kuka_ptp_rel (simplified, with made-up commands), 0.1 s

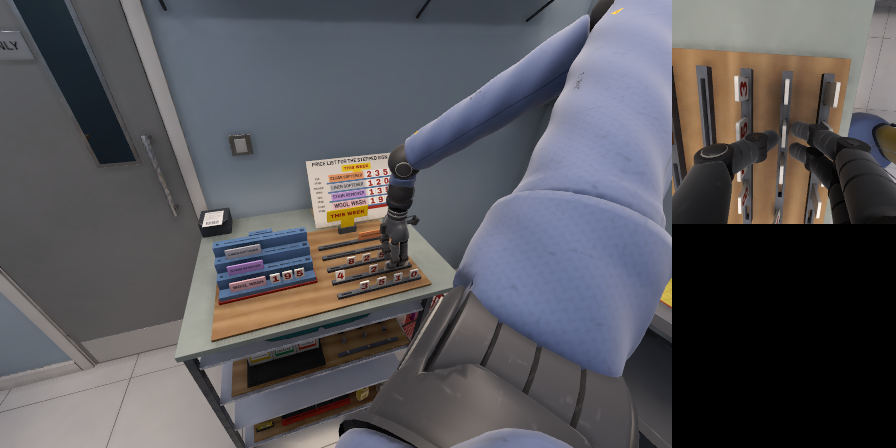R joints 8 123 -44 123 -45 10 -34, 383 -721 921, 1 -1 -100, -83 56 -1, 14, tips 0 -18 176, 15 18 178, -15 18 178. Torso joints 680. Base. Head -51 33. Camera 108 -79 1516, 52 -65 -55, -78 -62 0

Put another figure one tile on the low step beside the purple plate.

PTP_REL {A1 -0.10, A2 -0.22, A3 -0.04, A4 -0.03, A5 0.04, A6 -0.24, A7 -0.01}
GRIP(11.5)
SET_thumb({thumb_x 0.0, thumb_y 3.0, thumb_z -1.0})
SET_index({index_x 0.0, index_y -1.6, index_z -0.9})
SET_middle({middle_x 0.0, middle_y -2.6, middle_z -0.9})
